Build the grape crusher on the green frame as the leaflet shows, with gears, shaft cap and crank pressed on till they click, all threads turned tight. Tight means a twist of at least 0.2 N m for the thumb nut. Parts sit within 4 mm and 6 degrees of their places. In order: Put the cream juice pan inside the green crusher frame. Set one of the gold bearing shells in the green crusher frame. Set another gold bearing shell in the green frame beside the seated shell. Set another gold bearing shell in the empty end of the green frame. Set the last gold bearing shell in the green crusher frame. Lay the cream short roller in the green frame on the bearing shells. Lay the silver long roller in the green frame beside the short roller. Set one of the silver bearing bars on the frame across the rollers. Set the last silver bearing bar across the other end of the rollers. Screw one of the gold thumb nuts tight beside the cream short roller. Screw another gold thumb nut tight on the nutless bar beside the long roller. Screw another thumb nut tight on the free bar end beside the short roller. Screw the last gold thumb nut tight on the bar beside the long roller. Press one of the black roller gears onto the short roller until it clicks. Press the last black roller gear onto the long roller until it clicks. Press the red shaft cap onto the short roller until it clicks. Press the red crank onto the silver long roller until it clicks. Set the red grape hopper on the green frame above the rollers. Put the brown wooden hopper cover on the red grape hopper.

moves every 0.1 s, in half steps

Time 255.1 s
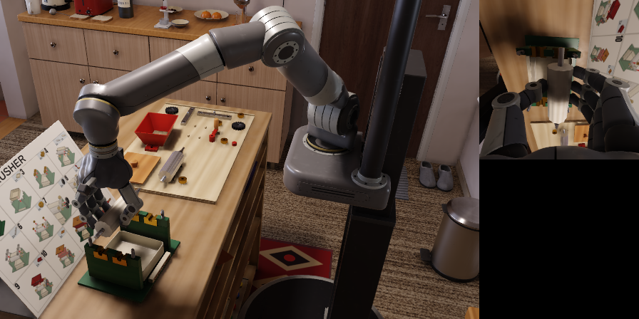C532 R430680466499600500405499531040t500468675i530531678m500531678r470531678e520580497

hold
hold
hold
R500518500
R500536500501500498500
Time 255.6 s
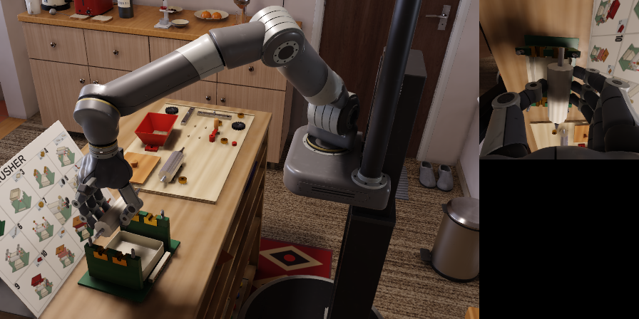C532 R430682467499600500405499531040t500468675i530531678m500531678r470531678e519581497

R500540500
R500532500
R502526501
R502522501
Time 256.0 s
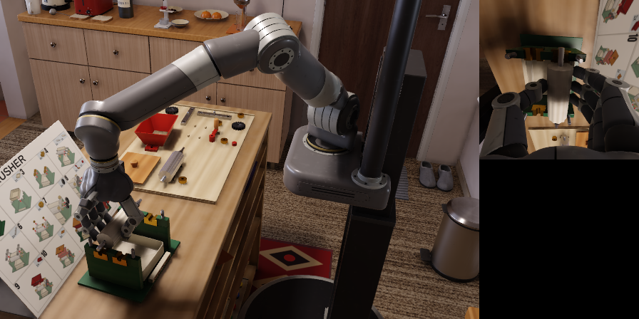C532 R430690467500600500405500531040t500468675i530531678m500531678r470531678e517584495

R500520500
R502518501
R502510501
hold
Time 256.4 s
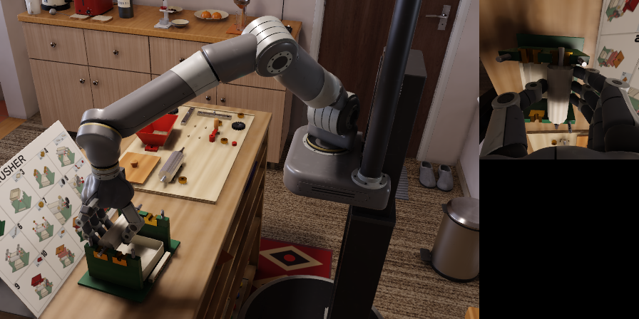C532 R430694467500600500405500531040t500468675i530531678m500531678r470531678e516585494

hold
R500502500t500511497i500494499m500494499r500494499
Rt500499500i500499500m500499500r500499500
Rt500498500i500501500m500501500r500501500
Rt500498500i500503500m500503500r500503500
Rt500497500i500504500m500504500r500504500
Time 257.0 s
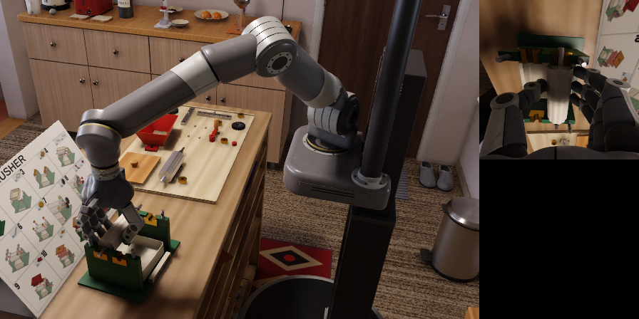C532 R430694467500600500405500531045t500465675i530533678m500533678r470533678e516585494

Rt500495500i500505500m500505500r500505500
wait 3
Rt500499501
hold
hold
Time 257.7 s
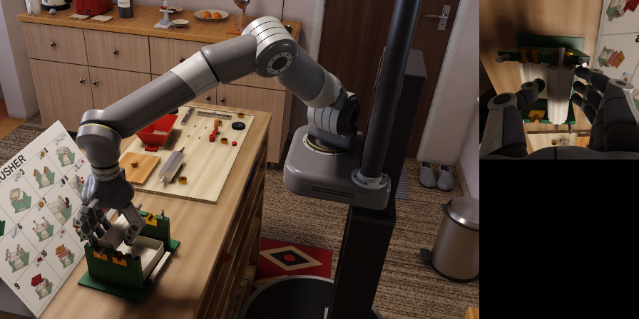C532 R430694467500600500405500531054t500460676i530538678m500538678r470538678e516585494

R502476501
R502452501
R501438505e518482506
R502440515e517478510
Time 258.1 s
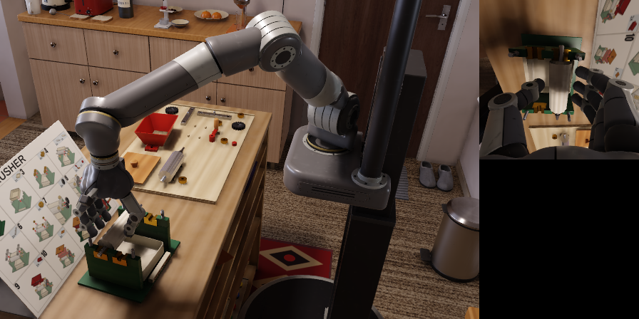C532 R430685467500600500405500531054t500460676i530538678m500538678r470538678e519582496

R510448546
R517458582
R522474601500498500500
R522488604500496500500
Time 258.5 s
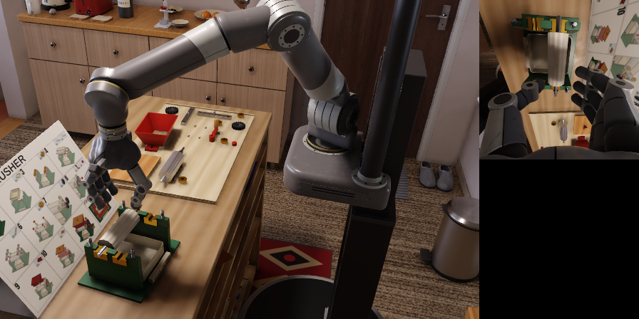C532 R433677480499600500405499531054t500460676i530538678m500538678r470538678e524572504

R522498604
R524502605501498498500
R523506607501496498500e514478536
R523510607
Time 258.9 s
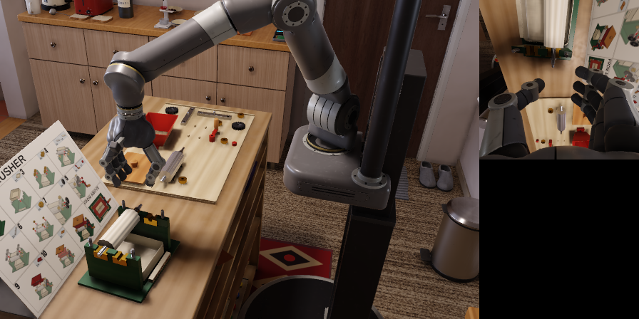C532 R438677506500600500404500528054t500460676i530538678m500538678r470538678e527565514

R522512604501498498500
R522514604503496499500
R522518604
R523520602500498500500
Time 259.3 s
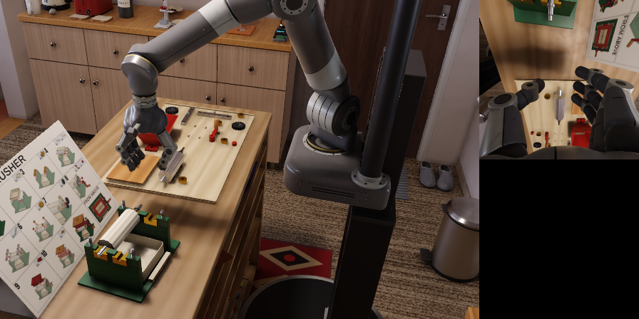C532 R443680530500600500403500526054t500460676i530538678m500538678r470538678e528562523

R523522602500498500500
R522526604501496498500
R522530601
R521536598502498501500e480506523
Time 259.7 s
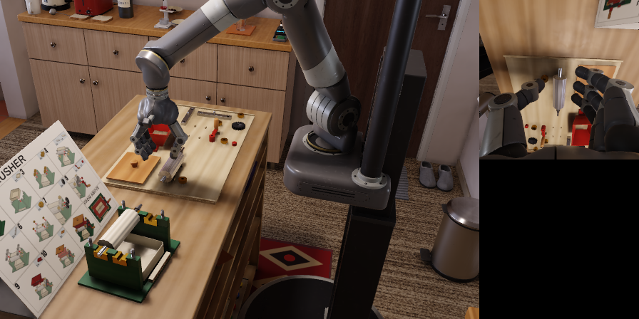C532 R447685550500600500403500523054t500460676i530538678m500538678r470538678e526561531

R521544594
R520548584500498500500
R514548559
R506542534
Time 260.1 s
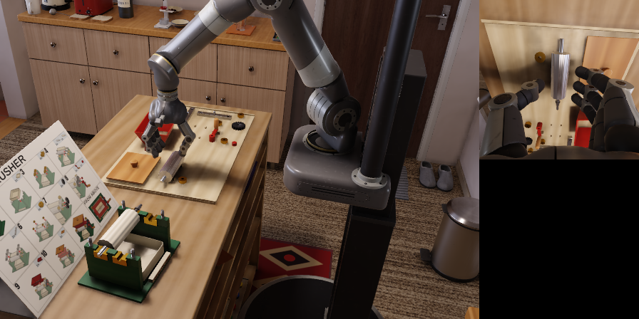C532 R451697571500600499402500522054t500460676i530538678m500538678r470538678e519564537

R502524513
hold
hold
hold
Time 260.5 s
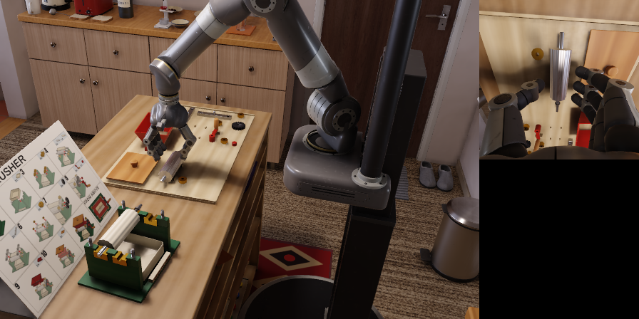C532 R451700572500600500402500522054t500460676i530538678m500538678r470538678e517565537

hold
hold
hold
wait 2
R498516499
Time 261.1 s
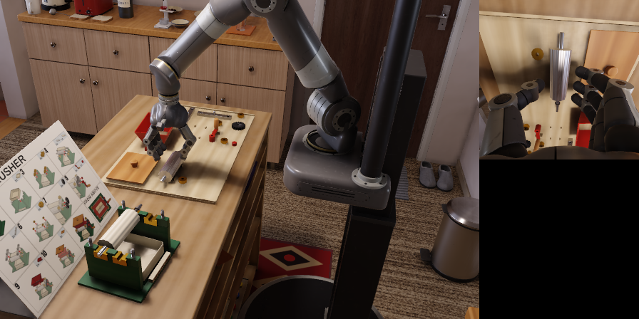C532 R451700572500600500402500522054t500460676i530538678m500538678r470538678e517565537

R498532499
R498538499500502500500
R500538500
R500534500
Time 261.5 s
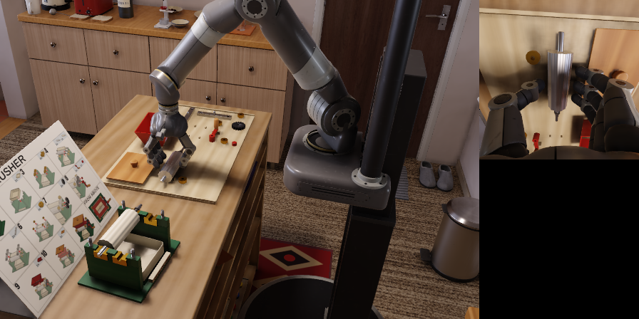C532 R451708572500600500403500523054t500460676i530538678m500538678r470538678e512569537

R500528500
R500516500
hold
hold
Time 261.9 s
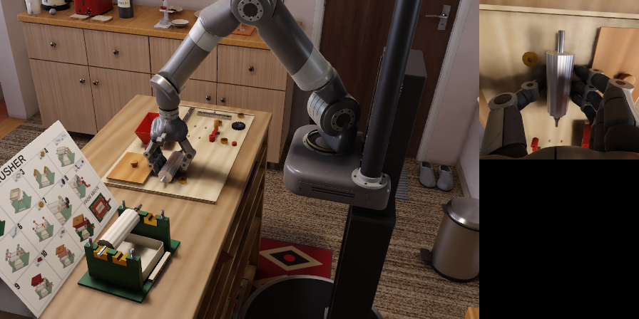C532 R451711572500600500403500523054t500460676i530538678m500538678r470538678e509570537

hold
Rt500505500i500496500m500496500r500496500
Ri500495500m500495500r500495500
Rt500506500i500495500m500495500
Rt500506500i500495500m500495500r500495500
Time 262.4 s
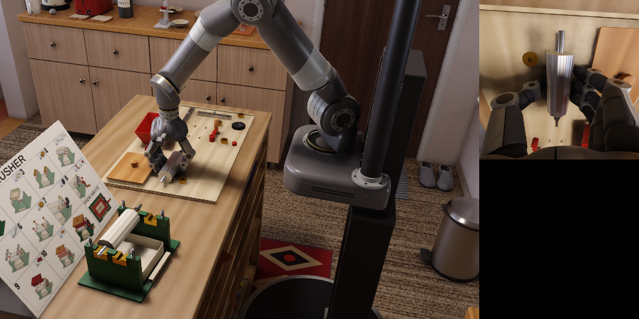C532 R451711572500600500403500523046t500464676i530533678m500533678r470533678e509570537

Rt500502500i500495500m500495500r500495500
Rt500500499i500495500m500499500r500495500
Rt500506498i500498499m500498499r500499499
Rt500517495i500495498m500494498r500495498
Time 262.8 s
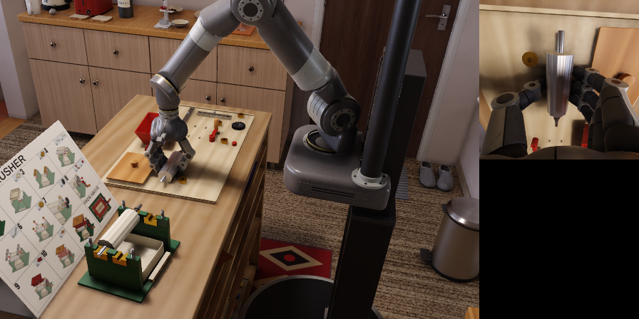C532 R451711572500600500403500523042t500465676i530531678m500531678r470531678e509570537

Rt500525492i500490497m500489497r500491497
Rt500525492i500488497m500488497r500488497
Ri500487497m500487497
hold
R500498500
R500496500
R500492500
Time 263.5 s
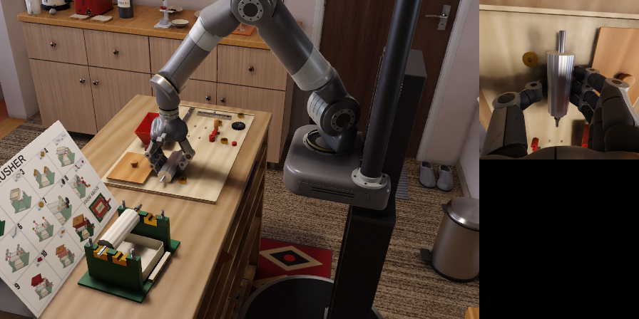C532 R451711572500600500403500523040t500468675i530531678m500531678r470531678e509570537

R500484500
R500480500
R500478500
R500478500
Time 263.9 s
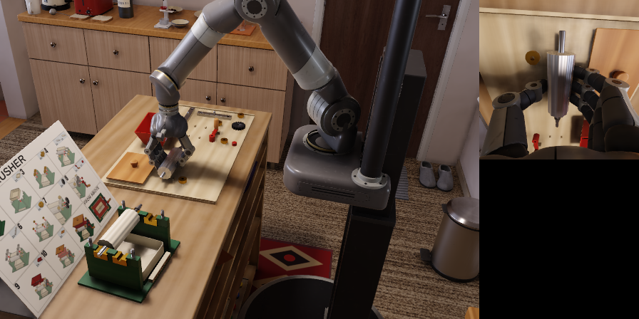C532 R451707572500600500403500523040t500468675i530531678m500531678r470531678e512569537

R500486500
R502494501
hold
hold
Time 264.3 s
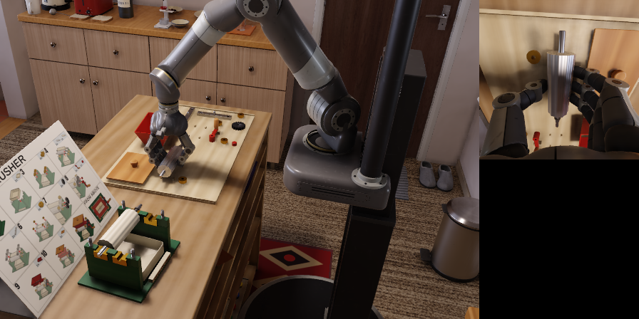C532 R451706572500600500403500523040t500468675i530531678m500531678r470531678e513568537

R500470496501500503500
R500442484503500506500e547470484
R500426461505502515500
R498424436508502518500
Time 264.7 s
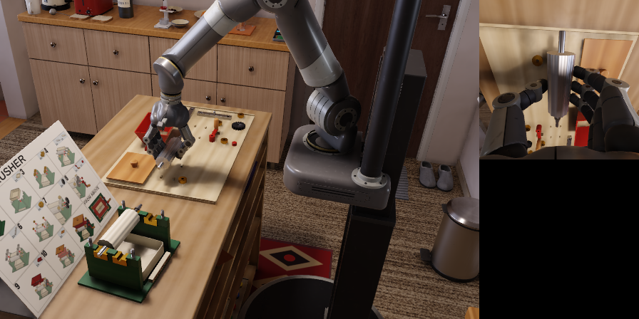C532 R451694566492600503403491524040t500468675i530531678m500531678r470531678e523562535

R497432419507502520500
R496444409507502523500e589466499
R497456407507502523500e576472513
R497464410507502523500e561480515
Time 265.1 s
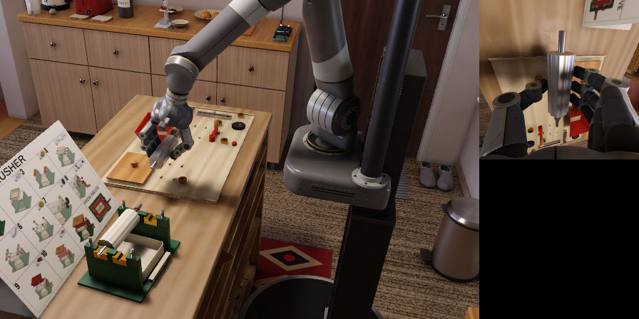C532 R450682546475596509407473524040t500468675i530531678m500531678r470531678e542554535

R495470414507502523500e549488508
R496476416506502522500
R497480419506502522500
R498482420507504523500
